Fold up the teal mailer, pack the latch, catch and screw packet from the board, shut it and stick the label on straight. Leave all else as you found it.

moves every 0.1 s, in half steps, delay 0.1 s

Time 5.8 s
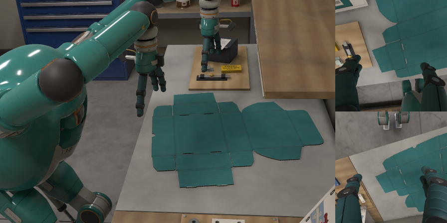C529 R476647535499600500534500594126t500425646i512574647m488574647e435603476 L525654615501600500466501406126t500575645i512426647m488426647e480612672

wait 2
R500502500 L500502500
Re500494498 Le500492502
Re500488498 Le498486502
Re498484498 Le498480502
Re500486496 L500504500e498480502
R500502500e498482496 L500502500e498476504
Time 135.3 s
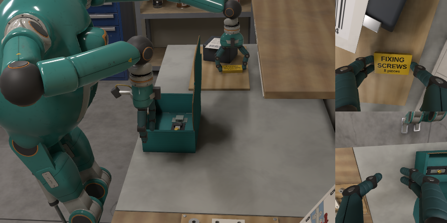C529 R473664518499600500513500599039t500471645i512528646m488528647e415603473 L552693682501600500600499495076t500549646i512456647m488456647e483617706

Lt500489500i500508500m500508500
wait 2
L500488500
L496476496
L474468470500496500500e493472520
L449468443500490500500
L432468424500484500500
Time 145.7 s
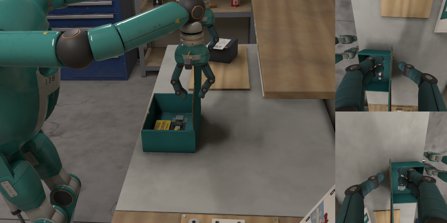C529 R506647534498600501401498513030t500476645i512523647m488523647e438602510 L517647609499600500599501487030t500524645i512477646m488477647e460599657

L498510500
R500500500
Rt500504500i500496500m500496500 Lt500496500i500504500m500504500
Rt500505500i500495500m500495500 Li500505500m500505500
Ri500495500m500495500 Lt500495500m500505500
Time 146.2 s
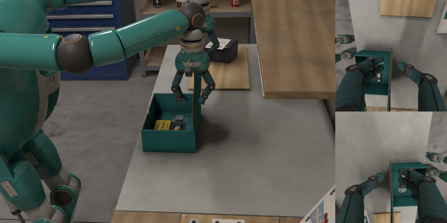C529 R506649534498600501401498513027t500477645i512521647m488522647e438602510 L517650609499600500599501488027t500523645i512478646m488478647e460599657

Rt500505500i500495500m500495500 Lt500495500i500505500m500505500
Rt500505500i500495500m500495500 Lt500496500i500505500m500505500
Rt500505500i500495500m500495500 Lt500496500i500505500m500505500
Rt500505500i500495500m500495500 Lt500496500i500505500m500505500
Rt500505500i500495500m500495500 Lt500496500i500505500m500505500
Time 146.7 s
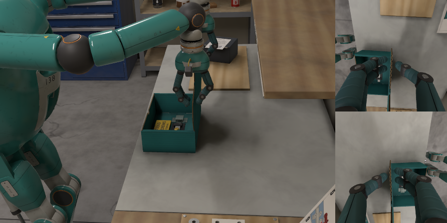C529 R506649534498600501401498513012t500485645i512514647m488514647e438602510 L517650609499600500599501488014t500516645i512485646m488485647e460599657

Rt500505500i500495500m500495500 Lt500496500i500505500m500505500
Rt500505500i500495500m500495500 Lt500496500i500505500m500505500
Rt500505500i500495500m500495500 Lt500496500i500505500m500505500
Rt500505500i500495500m500495500 Lt500496500i500505500m500505500
Rt500505498i500496498m500496498 Lt500496500i500505500m500501500
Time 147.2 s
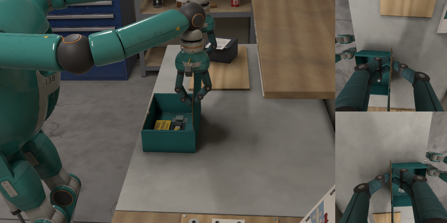C529 R506649534498600501401498513001t500491646i512508647m488508647e438602510 L517650609499600500599501488002t500510645i512492647m488491647e460599657

Rt500513493i500490495m500490495 Lt500497498i500503498m500504498
Rt500521487i500484491m500484491 Lt500488494i500509495m500511495
Rt500522486i500482491m500483491 Lt500480488i500516491m500518491
Rt500523487i500482491m500482491 Lt500478487i500517491m500519490
Rt500522487
Lt500479488
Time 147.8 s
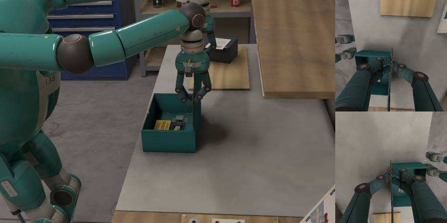C529 R506649534498600501401498513000t500493645i512507646m488506646e438602510 L517650609499600500599501488000t500508644i512494646m488494646e460599658

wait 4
R498498500 L500498500
hold
hold
hold
R494500502498516500500 L494498500500486500500
R490500503498530500500 L490498499502470500500e499492510
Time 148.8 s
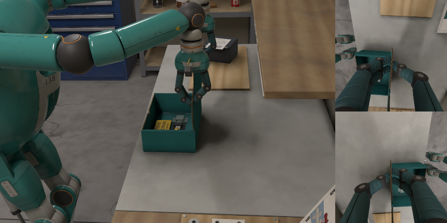C529 R506649534498600501401498514000t500493645i512507646m488507646e437602509 L517650609499600500599501489000t500508644i512494646m488493646e460599658

R488500503500536500500e495496488 L488498499502462500500e499492512
R488500503500538500500 L486498497500462500500e499496514
R488498505500538500500 L486498497500462500500
R488500507500538500500 L488500497500462500500
R490500507500538500500 L488500493500462500500
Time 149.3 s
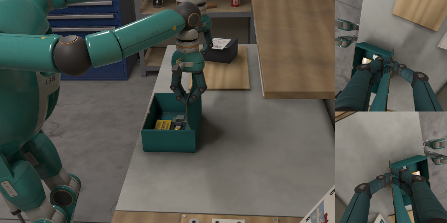C529 R502649535498600501412498547000t500492645i512506646m488507646e436602506 L514649609499600500597501523000t500508644i512495646m488493646e460599661

R489500509500538500500 L488498491500464500500
R489498511500538500500 L486498491500464500500
R491498512500538500500 L486498491500462500500
R491500514500536500500 L488498491500462500500
R491500514500536500500 L489498489500464500500
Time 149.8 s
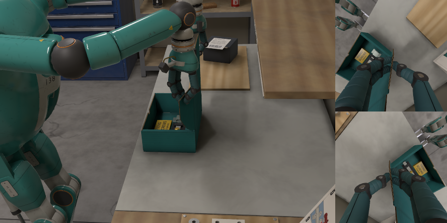C529 R500649537498600501433498574000t500492645i512506646m488507646e435603504 L511649608499600499584501555000t500508644i512495645m488493646e460599663

R491500514500538500500 L489498489500464498500
R493500514500538500500 L489498487500462498500
R493500514498536500500 L489500487500462498500
R493500514498536498500e498494500 L489500487500464498500e498494498
R493500514500538498500 L489500487500464498500e498492498
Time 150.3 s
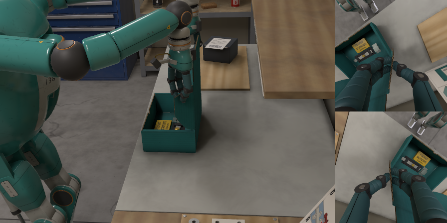C529 R498650540499600500462499593000t500492645i512506646m488507646e435603504 L508650606501600499560500580000t500508644i512495646m488493646e460599664

R493498514500538498500 L489498485500464498500
R493502516500536498500 L489502485498464498500
R493500514500538496500 L491500485498462498500
R495500514500538496500 L491498487498462498500
R493502514500536496500 L489500485498464496500
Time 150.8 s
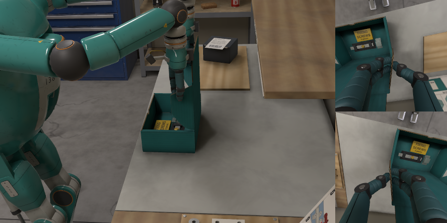C529 R496650543502600500497500600000t500492645i512506646m488507646e434604503 L506650603503600499529500596000t500508644i512495646m488493646e460599664

R487504515501534490500 L485504489497468490500
R481508513501530484500 L479508491495470484500
R473514510499524478500 L472512494495476476500
R469518510498516472500 L468516498496486470500
R463522508496506468500e467508452 L464522502494494466500e493500550
